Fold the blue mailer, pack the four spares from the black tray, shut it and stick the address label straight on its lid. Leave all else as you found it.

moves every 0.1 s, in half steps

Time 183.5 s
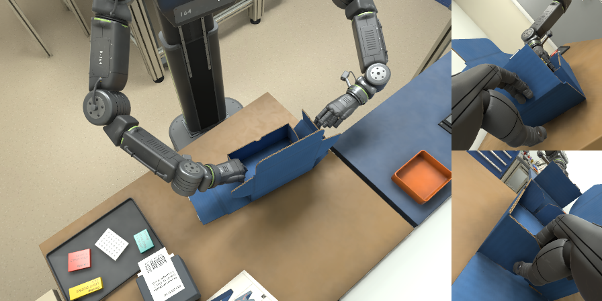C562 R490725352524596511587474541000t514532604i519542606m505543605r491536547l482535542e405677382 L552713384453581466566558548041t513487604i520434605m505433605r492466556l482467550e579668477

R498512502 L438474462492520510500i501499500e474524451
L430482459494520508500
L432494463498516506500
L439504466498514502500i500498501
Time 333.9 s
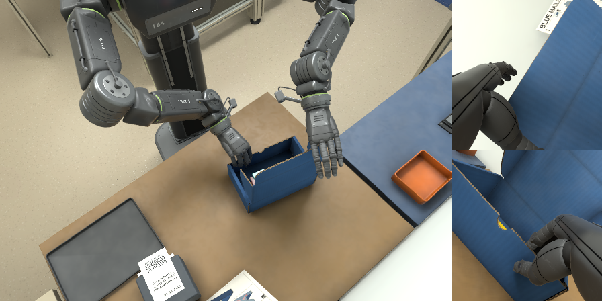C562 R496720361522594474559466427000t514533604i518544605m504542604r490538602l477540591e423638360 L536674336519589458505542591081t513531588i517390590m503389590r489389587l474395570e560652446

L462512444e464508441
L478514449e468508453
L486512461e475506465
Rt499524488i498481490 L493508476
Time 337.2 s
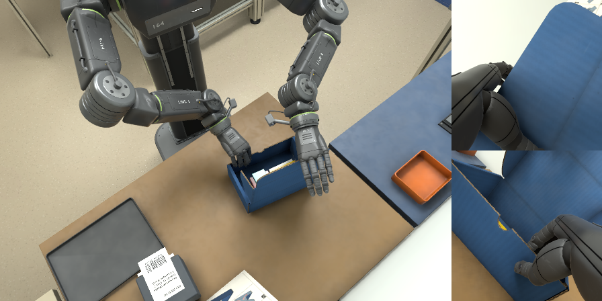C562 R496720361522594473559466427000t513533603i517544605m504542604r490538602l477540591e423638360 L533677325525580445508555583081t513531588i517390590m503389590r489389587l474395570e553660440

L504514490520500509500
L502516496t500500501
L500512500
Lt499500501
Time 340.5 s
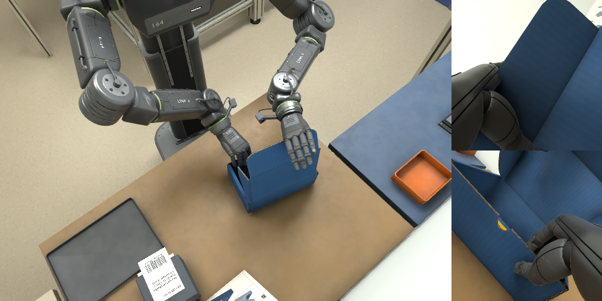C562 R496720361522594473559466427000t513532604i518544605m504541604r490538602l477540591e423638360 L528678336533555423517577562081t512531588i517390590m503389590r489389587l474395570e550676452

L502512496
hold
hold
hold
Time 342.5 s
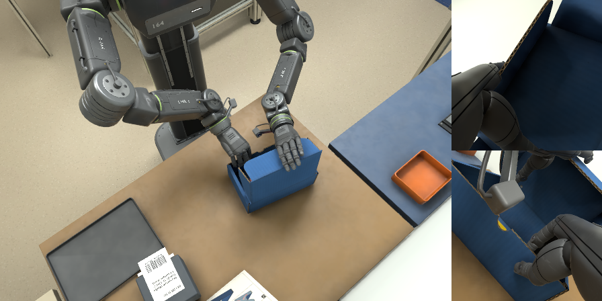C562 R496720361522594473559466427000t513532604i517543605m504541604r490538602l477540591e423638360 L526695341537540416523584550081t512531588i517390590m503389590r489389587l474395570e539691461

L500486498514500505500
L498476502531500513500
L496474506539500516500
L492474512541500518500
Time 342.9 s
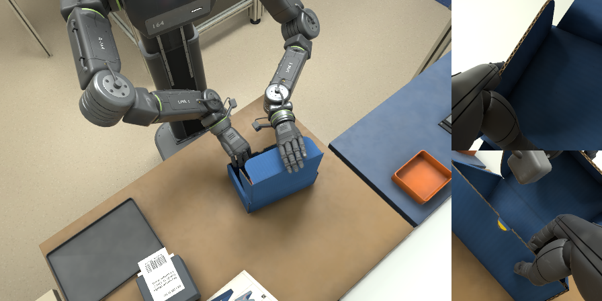C562 R496720361522594473559466427000t513532604i517543605m504541604r490538602l477540591e423638360 L526692341534555423517577562081t512531588i517390590m503389590r489389587l474395570e543687460

L491476518543502518500
L487476525545502518500
L485474527545502518500
L477466529545506514500
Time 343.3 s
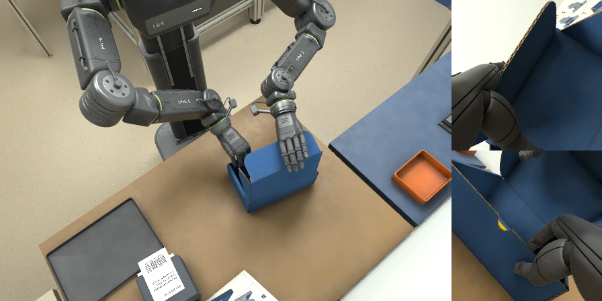C562 R496720361522594473559466427000t513532604i517543605m504541604r490538602l477540591e423638360 L524689345527575439510561579081t512531588i517390590m503389590r489389587l474395570e551677456

L467452529543510512500
L459432528540516508500e534418461
L457412524538518504500e528412453
L470394511532514505500e522410449
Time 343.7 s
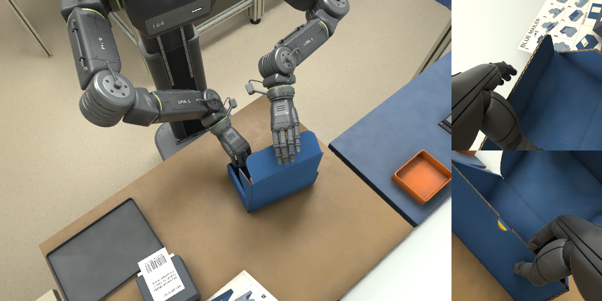C562 R496720361522594473559466427000t513532604i517543605m504541604r490538602l477540591e423638360 L519679349520587455514542589081t512531588i517390590m503389590r489389587l474395570e557665451

L484384499524508505500
L496410494514504505500
hold
L498480500
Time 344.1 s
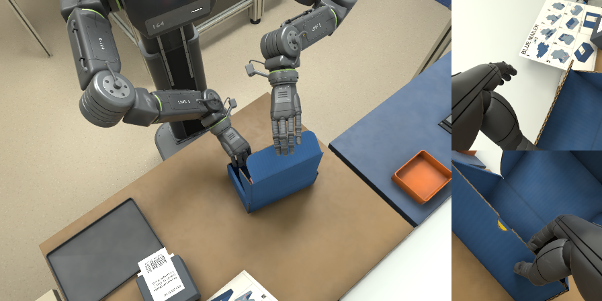C562 R496720361522594473559466427000t513532604i517543605m504541604r490538602l477540591e423638360 L518666349517591463516535592081t512531588i517390590m503389590r489389587l474395570e559654444

hold
L498496502500500500500
hold
hold
L509494474502500500500t500495506i500507506m500506505r500506505l502505506
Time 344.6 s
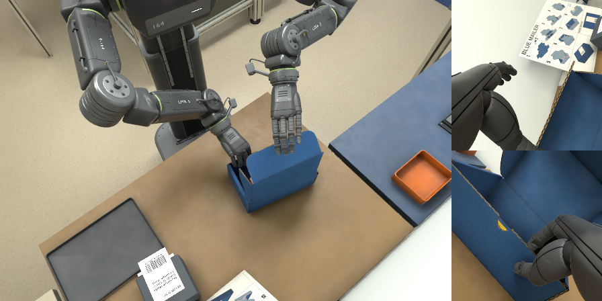C562 R496720361522594473559466427000t513532604i517543605m504541604r490538602l477540591e423638360 L518665349516591463516535592081t512531588i517390590m503389590r489389587l474395570e559654444

L522488447504500502500t500490509i500513509m500511509r500511509l502510510
L531484427t500489509i500515510m500512509r500511509l502511510
L531484421504498504500t500491506i500515509m500512508r500512508l501511509
Rt498522490i498479488m500496498r501497498 L517504419504488506500i500512507m500512507r500512507l500510508
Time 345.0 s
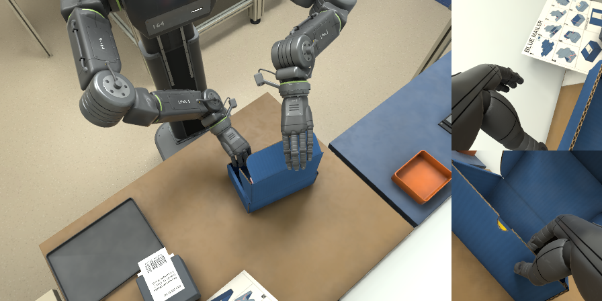C562 R496720361521594473559466427000t513532604i517543605m504541604r490538602l477540591e423638360 L522663337515593466515532594081t512520598i517406602m503403601r490402598l476408582e556651438

L499526424504480510500t500497502i500511505m500512505r500512505l500510507
L488538454504480510500t500496502i500505502m500512503r500511503l500504503
L486536489504488506500t500494503i500503501m500504501r500504501l500502501
L485532523504494504500t500492504i500503501m500504501r500504500l500502501
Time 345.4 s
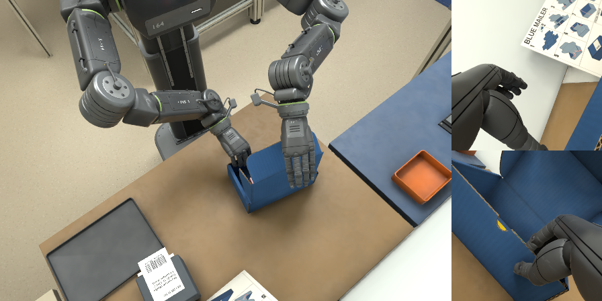C562 R496720361522594474559466427000t513532604i518543605m503541604r490538602l477540591e423638360 L521669330513594470505530595081t512514601i517414605m503414605r490413602l476414587e550653431

L484532541504498502500t500490503i500503500m500502500r500502500e511514520
L484536547506500504500t500494501i500505501m500504500
L484540545510500504500t501484502i500510501m500506500
L487540537510500506500t501498501i500499500m500499500
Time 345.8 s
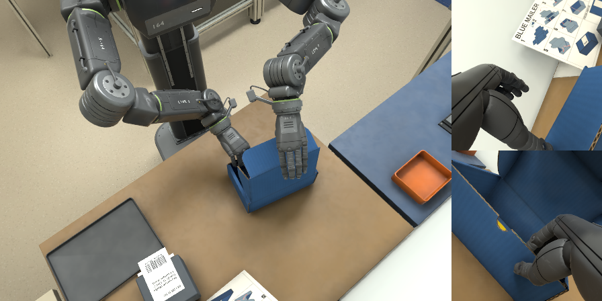C562 R496720361522594473559466427000t513532604i518543605m503541604r490538602l477540591e423638360 L519675337512596474504526597069t511502604i517422606m503419605r490416602l476416588e552655435

L489540526512500506500m500498500
L495540516512500506500m500497500
L500536508512500506500t501503500
L504532502510500506500
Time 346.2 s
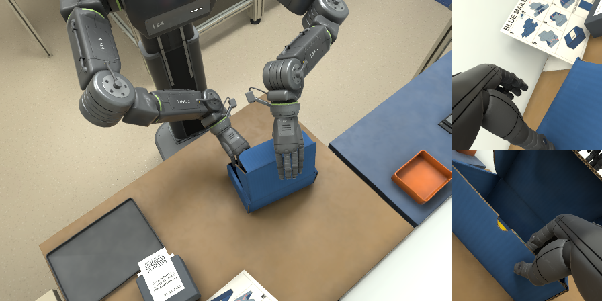C562 R496720361522594473559466427000t513532604i518543605m503541604r490538602l477540591e423638360 L518680340509598480503519598077t514506605i517417606m503416605r490416602l476417588e552657436

L508526496510500504500
L510524492510500504500
L512522490510500504500t498499500
L510522490508500504500t496498500
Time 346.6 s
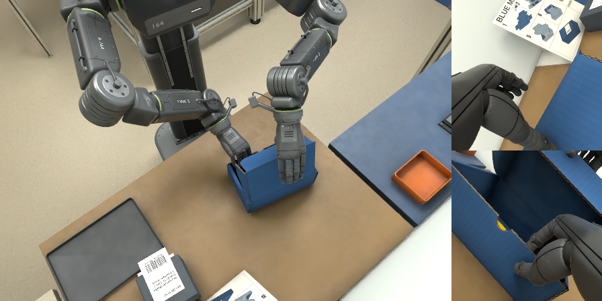C562 R496720361522594473559466427000t513532604i518543605m503541604r490538602l477540591e423638360 L519684339506599487502513599079t516508604i517417606m503416605r490416602l476417588e551657434

L510520494506500504500
Lt494496500
hold
L500504500t496496500
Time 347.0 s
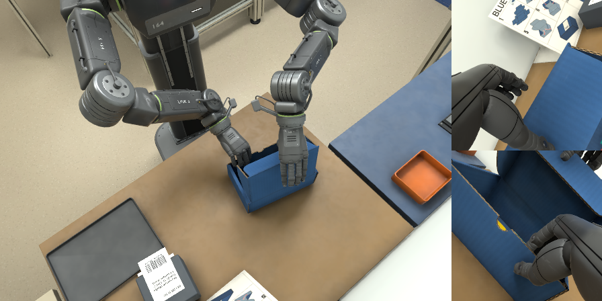C562 R496720361522594473559466427000t513532604i518543605m503541604r490538602l477540591e423638360 L520686338505599489502510599077t513506604i517417606m503416605r490416602l476417588e550657434

hold
hold
hold
hold
L500504504t499497501i500501500m500502500r500502500l500496498
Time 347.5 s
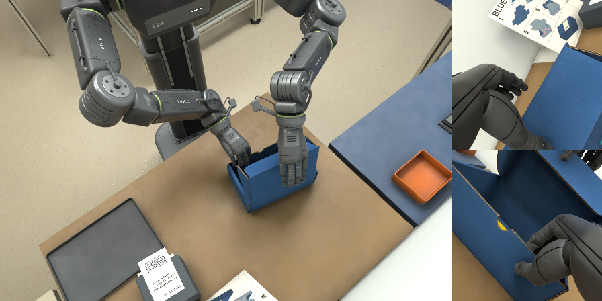C562 R496720361522594473559466427000t513532604i518543605m503541604r490538602l477540591e423638360 L520686338505599489502511599075t512504604i517417606m503416605r490416602l476416588e550657433

L500506508t500498501i500506500m500507500r500508500l501500500
L500508510i500511500m500512500r500513500l501505502
L500508510t501500500i500510500m500512500r500513500l500509504
L500506510i500509500m500512500r500513500l500508504
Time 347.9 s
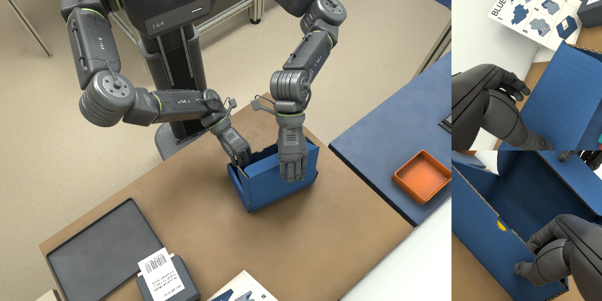C562 R496720361522594473559466427000t513532604i518543605m503541604r490538602l477540591e423638360 L520686340505599489502511599064t513504605i517427606m503428605r490429602l477421590e551658434

L500506510i500510500m500512500r500512500l500508502
L500506510i500510500m500512500r500510500l500511501
L498506512i500510499m500505500r500505500l500512500
L499506514t499500500m500504500r500503500
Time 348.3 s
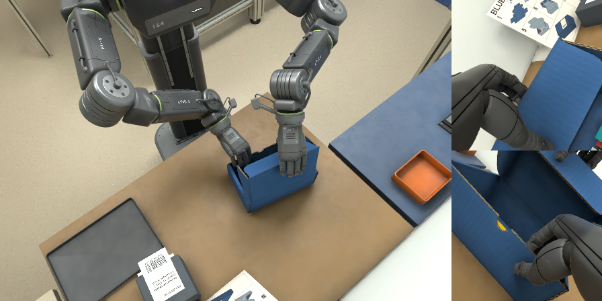C562 R496720361522594473559466427000t513532604i518543605m503541604r490538602l477540591e423638360 L520687341505599489502511599053t513504604i517439605m503440605r490440602l477435592e551658436

L497508516t499495501i500502500m500500499r500504500l500508499
L497510516t499490501i500501499m500501499l500506500
L495510518t500488501i500503499m500502499r499500500l500502500
L495512520496500498500t500492501i500503499m500501500r500502500l500503500
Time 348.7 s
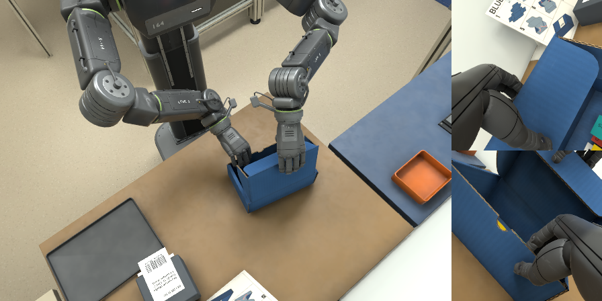C562 R496720361522594473559466427000t513532604i518543605m503541604r490538602l477540591e423638360 L519689344505599489502511599046t513499605i517439605m503441604r489442602l477440592e552659438

L493514522492500496500t500496500i500505499
Rt499523489i498479487r500498499 L493516526484500493500
L493516528478502489500i500505500
L491516530475502487500t499495500i500506499m500501500r500501500l500501500
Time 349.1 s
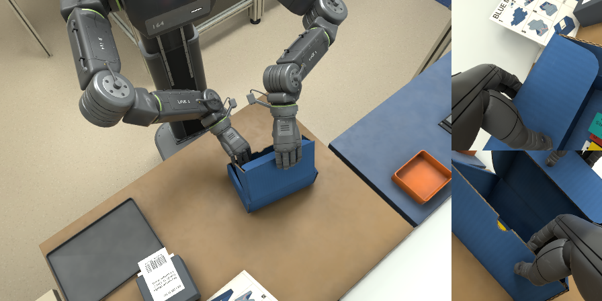C562 R496720361522594474559466427000t513532604i517543605m503541604r490538602l477540591e423638360 L518691347509598480503520598046t514498605i517438605m503441605r490444602l477443592e554662442

L491516532473502487500
L489518530474500489500t498495500i500508499m500502500r500502500l500502500
L491518528474500489500t497494500m500502500
L493514520t497493500i500510499m500503500l500502500
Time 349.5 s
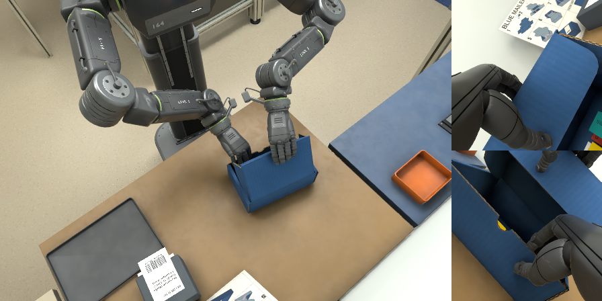C562 R496720361522594473559466427000t513532604i517543605m503541604r489538602l477540591e423638360 L517693351515593466505534594044t514497605i517438605m503443605r490446602l477444592e555668449

L496508512490500494500t497491500i500512498m500503500r500502500l500502500
Lt497489500i500513497m500504499l500502500
Lt498487500i500514497m500504499r500502500l500502500
L500502502t498486499i500515497m500505499r500503500l500503500
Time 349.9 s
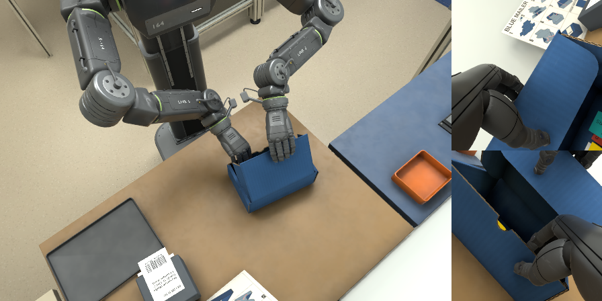C562 R496720361522594473559466427000t513532604i517543605m503541604r489538602l477540591e423638360 L517693352516592463505536593036t513493605i518442605m503447604r490448602l477447592e555669451

Lt499486499i500515497m500505499
Lt499484498i499517496m500506499r500505500l500505500
Lt500483497i499518495m500507499r500506500l500505500
Li499518495m500507499r500506500l500506500
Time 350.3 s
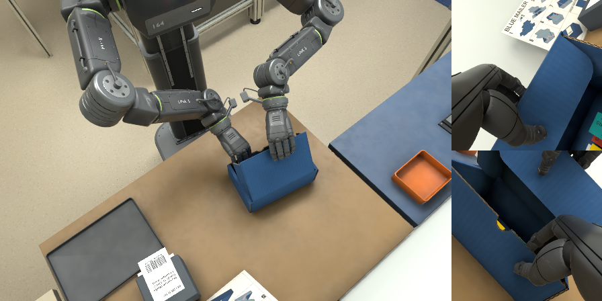C562 R496720361522594473559466427000t513532604i517543605m503541604r489539602l477540591e423638360 L517694352516592463505536593023t513486604i518448605m503453603r490454602l476452592e555669451

Lt499490498i499511498m500504500
Lt499496500i499507499m500500501
Lt499498500i499506499m500498501r500501500
Lt499500500i500505499m500498501
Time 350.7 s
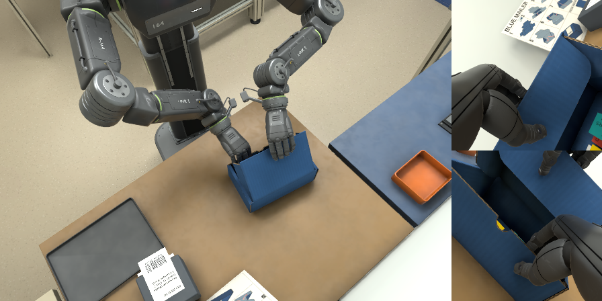C562 R496720361522594473559466427000t513532604i517543605m503541604r489539602l477540591e423638360 L516693352516592463505537593022t514486604i517448606m503454604r490457602l476455592e555669451

Lt498500500i500505499m500498501
Lt498501500i500504499m500500501
hold
hold
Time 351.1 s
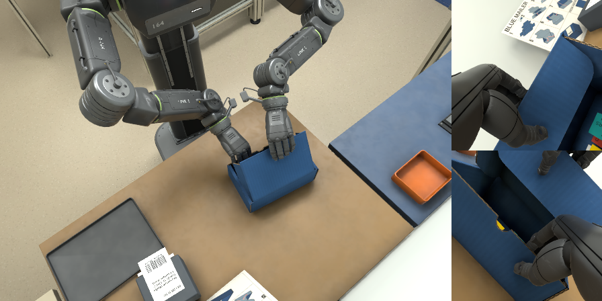C562 R496720361522594473559466427000t513532604i517543605m503541604r489539602l477540591e423638360 L516693352516592463505536593025t514488604i518448606m503453605r490457602l476455592e555669451

Lt498500500
Rt499520491i499482490m501497498r501498499 Lm500499500
Rt499508497i500492496m500499499r500499500 L500500496500496500500t498500500e498496492
Rt500499500i500501500m500501500r500501500 L498498492500492500500
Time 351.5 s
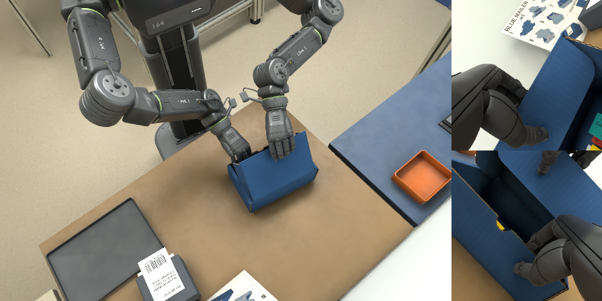C562 R496720361522594473559466427000t513531604i518543605m504542604r489539603l477540591e423638360 L516693352516592464504536593026t514489605i518448606m503453605r490457602l476455592e555669451

R498496502t500499500i500501500r500501500l500501500 L498498492500490500500
R498492502t500498500i500502500m500502500r500502500l499502500e488504496 L498498496i500503499
R496474504t500498500i500502500m500502500r500503500l500502500e476504493 L498500500
R490454506500498500500t500496500i500505500m500505500r500505500l500506500 Lt500498500
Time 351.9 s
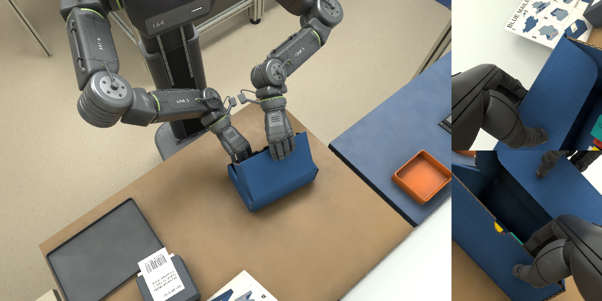C562 R496717361522594473559466427004t513529604i518547605m503544604r489541603l477542591e422638360 L516693351518592464500536593027t513490604i518449606m503452606r490457602l476455592e554669449

R466442507498488496500t500491500i500512500m500512500r500515500l499516501e437476483 L496504504496500496500
R436442505494478492500i500512500m500513501r500519501e387490479 L494506508492502494500
R408446502490468488500m500511501r500514500l499510501e337508483 L491512514486502493500
R394452500487462487500i500503500r500506499l501507500e302526498 L487516519480500489500
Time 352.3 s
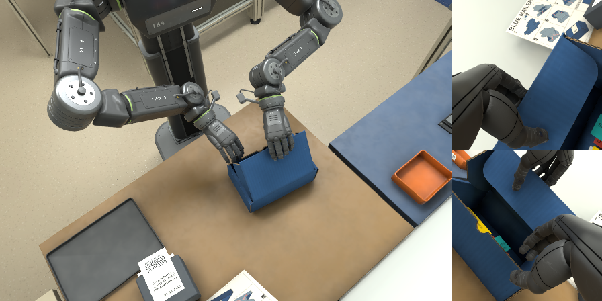C562 R486708362528592473566461436025t513521604i518559605m503557605r489559603l476557592e407636356 L516694353520589460502541591028t513490604i518449606m503452606r490457602l476455592e554671451

R414464500490470488500e340522509 L487522523473500487500
R448480500e400514510 L487524523471500485500
L489524520471500487500
R496498502 L493522516476500489500
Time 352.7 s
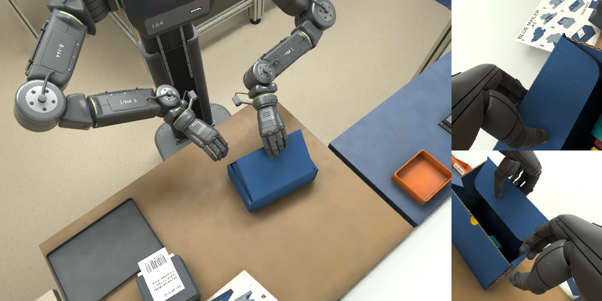C562 R478705362535590473571456444026t513520604i518558605m503559605r489559602l477561592e387639358 L514697356527581447505554584028t513491604i518448606m503452606r490457602l476455592e552676457

R500500502500498500500 L494516512484502493500
L496510506
hold
L500502500498500498500
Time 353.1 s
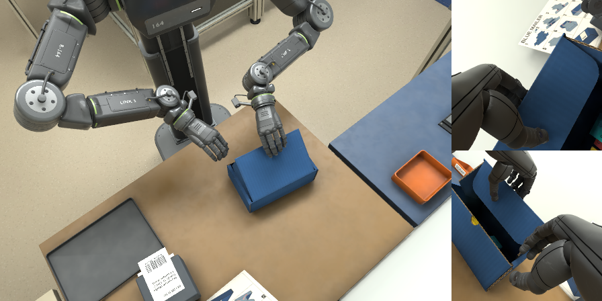C562 R478705362535590473571456445026t513520604i518558605m503559605r489559602l477561592e386639358 L513698357528577443507558581028t513491604i518448606m503452606r490457602l476455592e551679460

hold
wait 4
R500500502
R502500502
hold
